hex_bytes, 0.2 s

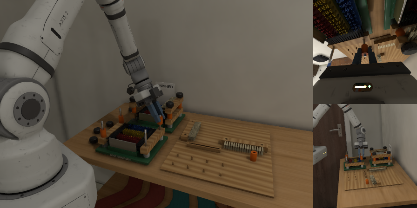R 4 382 796, 41 87 -28, 58 -1 82, 19. Camera 491, -1 38 93, 100 2 0

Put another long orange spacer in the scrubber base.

86A7FF8B8802815801FFF
